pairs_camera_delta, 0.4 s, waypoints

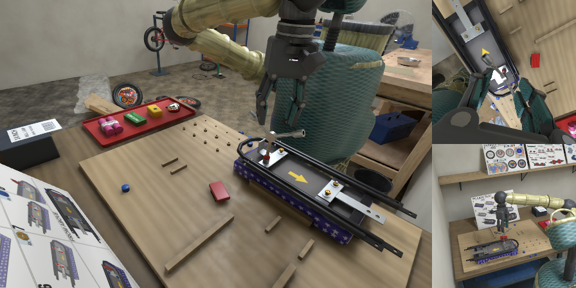R 130 -65 481, -5 82 57, -100 -5 -2, 53. Camera 415, 5 -83 -56

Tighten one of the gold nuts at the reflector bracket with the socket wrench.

position x=-1 y=+26 z=+18 rotation rx=+1.4 ry=-16.6 rz=-11.0
